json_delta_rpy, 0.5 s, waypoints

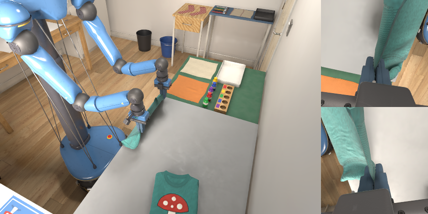R 586 -132 112, 7 0 -100, 100 0 7, 6. L 586 172 111, 7 0 -100, -100 0 -7, 7. Base. Camera 968 -767 958, -29 67 -68, 92 40 1

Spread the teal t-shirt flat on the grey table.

{"right": {"position": {"x": 0.6, "y": -0.3, "z": -0.3}, "rotation": {"roll": 0.0, "pitch": 0.1, "yaw": 0.0}, "grip": 0.00}, "left": {"position": {"x": 0.3, "y": -0.2, "z": 0.1}, "rotation": {"roll": 0.0, "pitch": 0.1, "yaw": 0.0}, "grip": 0.00}, "base": {"forward": 70.6, "left": 1.0, "turn_left": 0.1}}
